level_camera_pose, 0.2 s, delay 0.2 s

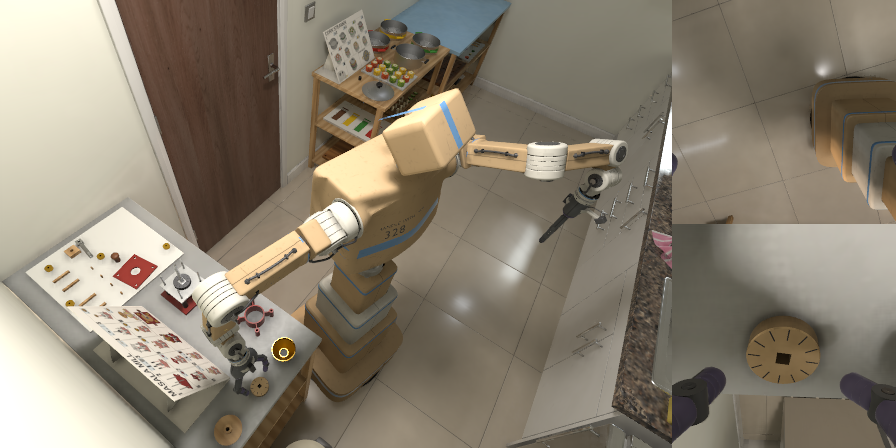R -122 1244 316, 25 95 -17, 56 0 83, 70, tips 0 -44 146, 0 42 147. L 812 902 727, 0 100 0, -76 0 -65, 126, tips 0 75 146, 0 -74 147. Base. Camera 1305, 8 79 60, 99 -10 0
R469811329525595483556500583070t500500500i500500500 L703726432500600500424500435126t500500500i500500500 B500500500

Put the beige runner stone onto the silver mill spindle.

R471812327526595481557500582069
